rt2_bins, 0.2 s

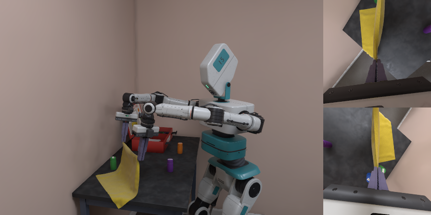R 625 -234 202, 18 7 -98, 96 -25 16, 2. L 637 70 203, 17 -8 -98, -97 -17 -16, 3. Base. Camera 1053 1092 669, -45 -87 -19, -89 46 0

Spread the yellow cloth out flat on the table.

0 105 129 102 129 156 128 245 104 129 102 130 157 128 243 128 128 128
